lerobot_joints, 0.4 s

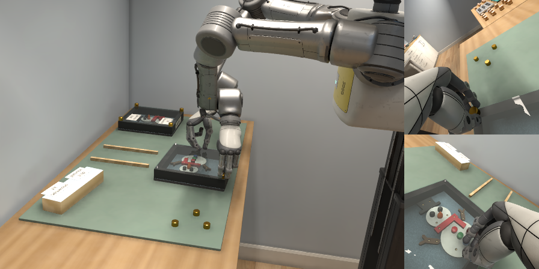R joints 87 60 -121 108 -137 22 -89, 526 -214 71, -19 17 -97, 96 24 -15, 5, tips 17 40 134, 26 61 136, 6 61 135, -11 44 71. L joints 98 3 -121 80 -69 78 7, 429 -20 67, 1 0 -100, 21 -98 0, 10, tips 16 -37 134, 26 -63 136, 6 -64 135, -11 -46 60. Torso joints 803. Base. Camera 353 1172 635, 12 -93 -35, -99 -15 6
{"right_j1.pos": 87.4, "right_j2.pos": 59.8, "right_j3.pos": -121.1, "right_j4.pos": 107.6, "right_j5.pos": -136.9, "right_j6.pos": 22.4, "right_j7.pos": -89.0, "right_grip.pos": 5, "right_thumb_x.pos": 16.8, "right_thumb_y.pos": 39.9, "right_thumb_z.pos": 134.2, "right_index_x.pos": 26.0, "right_index_y.pos": 60.9, "right_index_z.pos": 135.5, "right_middle_x.pos": 6.5, "right_middle_y.pos": 61.5, "right_middle_z.pos": 135.0, "right_ring_x.pos": -10.7, "right_ring_y.pos": 43.7, "right_ring_z.pos": 71.4, "left_j1.pos": 97.6, "left_j2.pos": 2.6, "left_j3.pos": -121.4, "left_j4.pos": 79.7, "left_j5.pos": -68.7, "left_j6.pos": 78.4, "left_j7.pos": 6.9, "left_grip.pos": 9, "left_thumb_x.pos": 16.4, "left_thumb_y.pos": -37.5, "left_thumb_z.pos": 133.8, "left_index_x.pos": 26.0, "left_index_y.pos": -63.3, "left_index_z.pos": 135.5, "left_middle_x.pos": 6.0, "left_middle_y.pos": -63.7, "left_middle_z.pos": 134.8, "left_ring_x.pos": -10.7, "left_ring_y.pos": -46.2, "left_ring_z.pos": 60.2, "t1.pos": 802.9, "forward.pos": 0.0, "left.pos": 0.0, "turn_left.pos": 0.0}

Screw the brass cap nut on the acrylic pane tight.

{"right_j1.pos": 86.9, "right_j2.pos": 59.4, "right_j3.pos": -121.2, "right_j4.pos": 107.0, "right_j5.pos": -136.9, "right_j6.pos": 21.8, "right_j7.pos": -89.0, "right_grip.pos": 12, "right_thumb_x.pos": 16.4, "right_thumb_y.pos": 39.8, "right_thumb_z.pos": 134.2, "right_index_x.pos": 25.6, "right_index_y.pos": 60.8, "right_index_z.pos": 135.0, "right_middle_x.pos": 7.0, "right_middle_y.pos": 76.5, "right_middle_z.pos": 140.8, "right_ring_x.pos": -10.7, "right_ring_y.pos": 43.3, "right_ring_z.pos": 71.4, "left_j1.pos": 92.9, "left_j2.pos": 8.6, "left_j3.pos": -118.7, "left_j4.pos": 75.3, "left_j5.pos": -55.8, "left_j6.pos": 78.5, "left_j7.pos": 23.6, "left_grip.pos": 13, "left_thumb_x.pos": 16.3, "left_thumb_y.pos": -35.6, "left_thumb_z.pos": 133.9, "left_index_x.pos": 26.0, "left_index_y.pos": -64.3, "left_index_z.pos": 135.5, "left_middle_x.pos": 6.0, "left_middle_y.pos": -64.5, "left_middle_z.pos": 134.7, "left_ring_x.pos": -10.7, "left_ring_y.pos": -45.4, "left_ring_z.pos": 60.8, "t1.pos": 802.4, "forward.pos": 0.0, "left.pos": -0.1, "turn_left.pos": 0.0}
